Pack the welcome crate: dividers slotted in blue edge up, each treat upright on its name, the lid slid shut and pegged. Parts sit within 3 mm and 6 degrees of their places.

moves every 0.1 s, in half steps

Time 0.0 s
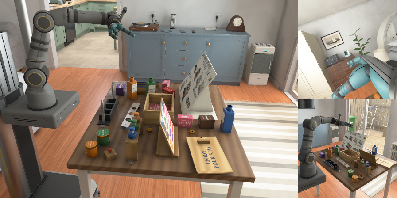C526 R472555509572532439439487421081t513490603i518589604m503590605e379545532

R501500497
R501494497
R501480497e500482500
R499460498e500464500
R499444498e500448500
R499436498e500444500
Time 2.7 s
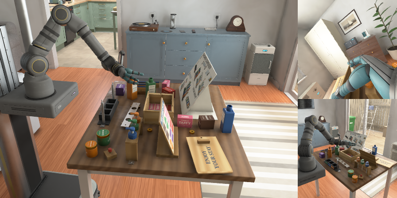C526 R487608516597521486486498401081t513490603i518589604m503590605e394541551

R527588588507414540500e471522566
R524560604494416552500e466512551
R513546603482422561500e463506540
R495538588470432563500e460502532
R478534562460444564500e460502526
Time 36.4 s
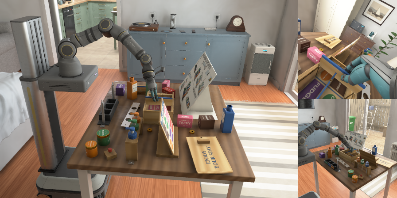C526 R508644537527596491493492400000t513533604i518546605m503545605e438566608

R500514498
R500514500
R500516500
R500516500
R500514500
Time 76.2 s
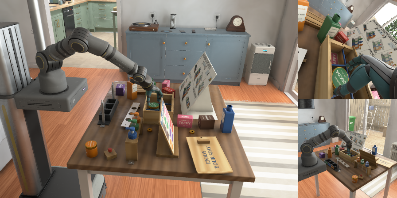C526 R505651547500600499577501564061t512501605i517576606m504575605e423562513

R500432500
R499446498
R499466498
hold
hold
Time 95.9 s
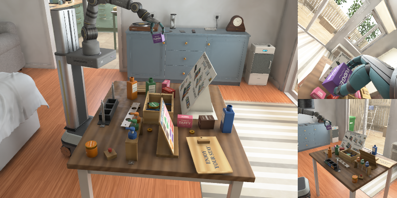C526 R513582657522597490589476462061t513501604i518575605m503575605e404532697

B530559443
B531561441
B532563439
B533565438
B534567436
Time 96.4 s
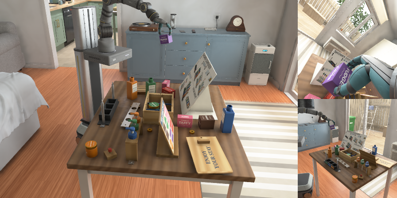C526 R525582651519597485579476444061t513501604i518575605m503575605e427532712

B535569434
B536570433
B536570433
B537570432
B537571431
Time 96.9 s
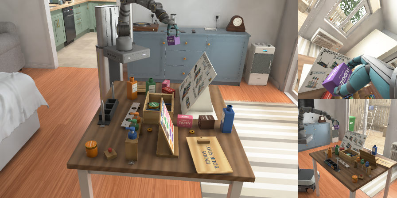C526 R537582641515597481563476427061t513501604i518575605m503575605e456532724

B537572431
B536572432
B537571432
B537570432
B536569433
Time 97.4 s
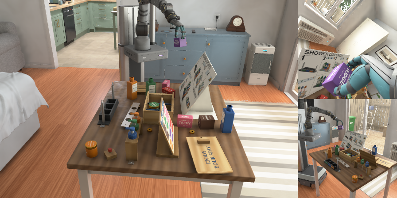C526 R546582628510597478544476413061t513501604i518575605m503575605e487532728

B535568434
B534567436
B533566437
B532564439
B531561441
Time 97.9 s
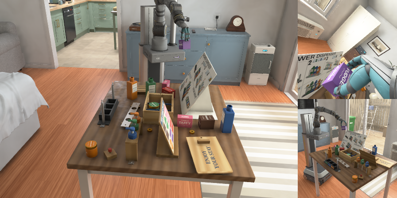C526 R551582615505597476523476406061t513501604i518575605m503575605e517532725

B530559443
B529557445
B527554448
B525551451
B524548454
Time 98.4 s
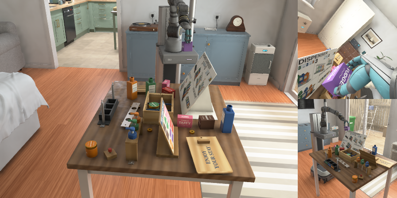C526 R553582603501597476505476403061t513501604i518575605m503575605e540532718

B522545458
B520542461
B518538464
B516534467
B514531473
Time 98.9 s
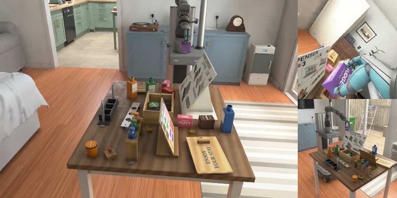C526 R549581595499597476492475403061t513501604i518575605m503575605e555532709

B512529476
B511525479
B508520483
B506513487
B504507491
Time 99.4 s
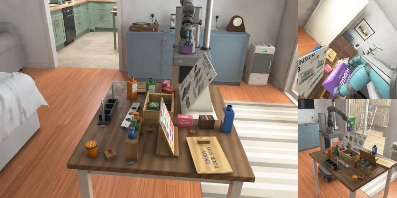C526 R552582591496597476486476404061t513501604i518575605m503575605e566532704

R505504496 B503502495
B501501497
B499505494
B498511487
B498518479
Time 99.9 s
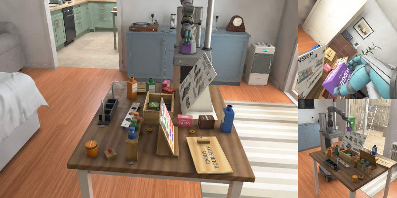C526 R551582591495597476484475404061t513501604i518575605m503575605e568532704

R509504495 B497524472
B497531466
B496536460
R508504494 B496541453
B496546447
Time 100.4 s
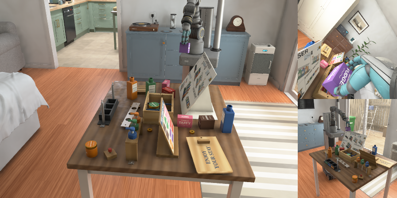C526 R548582595492597477470475408061t513501604i518575605m503575605e580532704

B496552442
B495557437
B495560432
B495564427
B496567423
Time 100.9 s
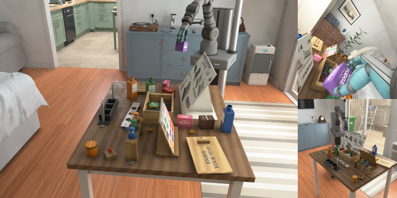C526 R545582602487597479450476417061t513501604i518575605m503575605e600532701

B495571420
B496576414
B495577414
R501498511 B495576414
B495577413
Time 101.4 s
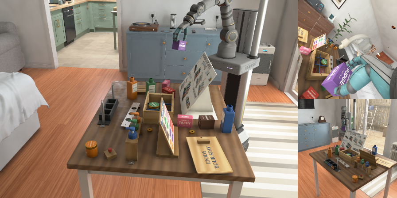C526 R543582611482597484427476436061t513501604i518575605m503575605e626532692

B496578412
B496578411
B494579411
B494578412
B496576414
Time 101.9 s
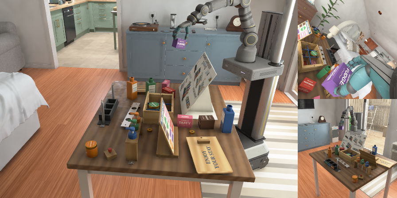C526 R545582623478597491411476462061t513501604i518575605m503575605e646533673

B497573417
B497571419
B496568422
B495566426
B495562430
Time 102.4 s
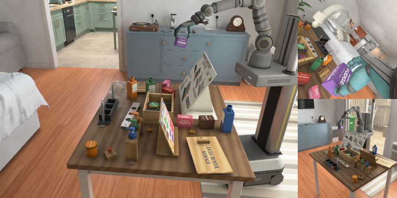C526 R548582631476597498404476488061t513501604i518575605m503575605e660532652

B496558435
B496553440
B496548445
B496543451
Rt501506501i499497500m501498500 B496538457
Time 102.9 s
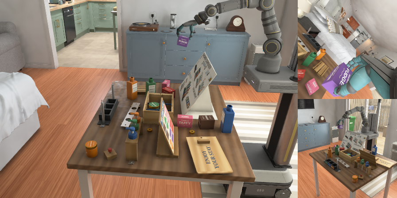C526 R552582636476597502403476507061t513501604i518575605m503575605e666532633

B496532464
B497526470
B498520477
B499514483
B499508491
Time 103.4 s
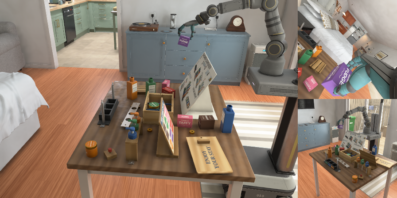C526 R554582638476597505404476516061t514501605i517575605m504575605e668532624

hold
hold
hold
hold
hold
B500501500
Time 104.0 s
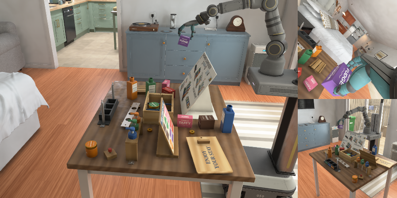C526 R554582638476597505404476516061t514501605i517575605m504575605e668532624

B500505500
B500511500
B500517501
Rt499506500 B499523501
B499530502
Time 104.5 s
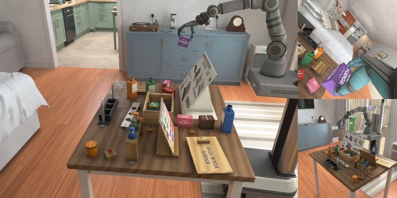C526 R553582632476597504404476516061t513501605i517575605m504575605e667532617

B499536502
B499541502
B499546502
B499551502
B499556503
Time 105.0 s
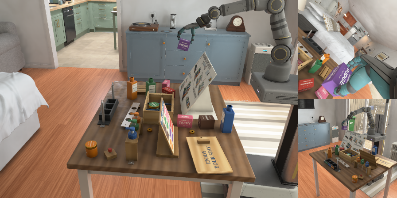C526 R550582610476597504404476515061t513501605i517575605m504575605e664532596

B499560503
B498564503
B498567503
B498570503
B499573504
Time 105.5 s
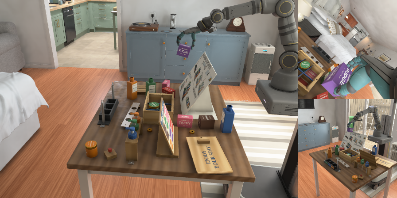C526 R546582575476597504404476514061t513501605i517575605m504575605e659532563

B498576504
B498577504
B498578503
B498579503
B499579503
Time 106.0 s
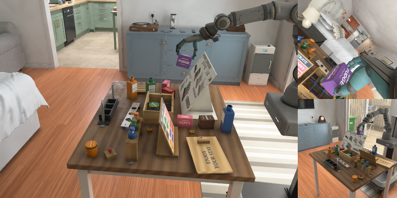C526 R540583529476597505404476512061t513501605i517575605m504575605e654533524

B498577504
B498576504
B498576504
B498574504
R502502508 B498571503
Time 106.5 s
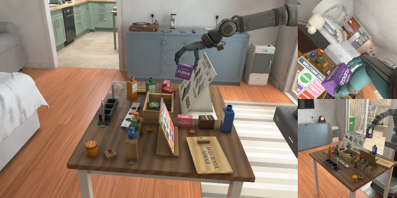C526 R536582492476597504404476512061t513501605i517575605m504575605e651533485

B498568503
B499565503
Rt501506500i501497500m499497500 B499561503
B499557503
B499553503
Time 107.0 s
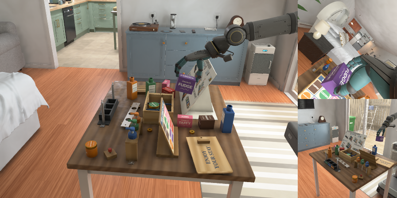C526 R533582459476597503404475511061t513501604i517575605m504575605e647533452

R501502502 B499547502
B499541502
R499498480 B499537502
B499531502
R499498502 B499525501
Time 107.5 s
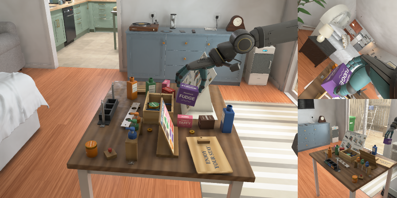C526 R531582437476597503404476510061t513501604i518575605m503575605e646532430

B499519500
B500513500
B500506500
B501503498
B502506493
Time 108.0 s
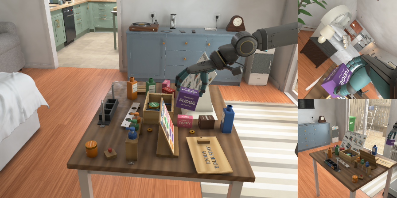C526 R531582431476597503404476510061t513501604i518575605m503575605e645532424

B504512486
Rt499506501m500498500 B506518479
B508524472
B510529466
B512535459
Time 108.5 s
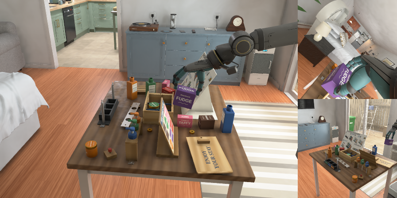C526 R529582434476597505405476518061t513501605i518575605m503575606e642532417

B514540453
B517544446
B519548441
B520553436
R498500501 B521557432
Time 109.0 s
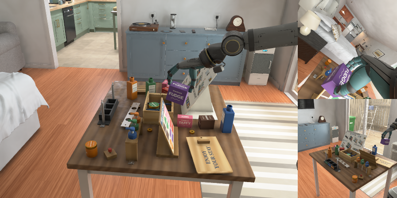C526 R524582442478597509410476536061t513501605i518575605m503575606e631532403

B523560427
B525563423
B527566420
B528569417
B528570415
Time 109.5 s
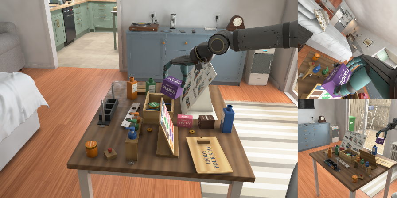C526 R520582453481597515423476559061t513501605i518575605m503575606e613532387

B528571413
B529572412
B530573412
B530573412
B529573412
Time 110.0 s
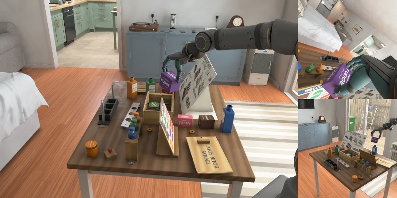C526 R519582468487597520445476580061t513501605i518575605m503575606e587532376

B529572413
B528570415
B528568417
B526566419
B525563423
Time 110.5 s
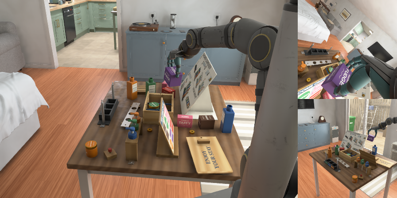C526 R523582481493597523471476593061t513501605i518575605m503575606e561532373

B524560427
B522557431
B520553436
B518549441
B517545447
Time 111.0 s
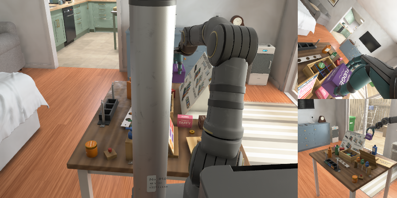C526 R528582491499597524494476597061t513501605i518575605m503575606e540532377

B515540452
Rt501506501 B513535458
B510529465
B508524472
B506518478
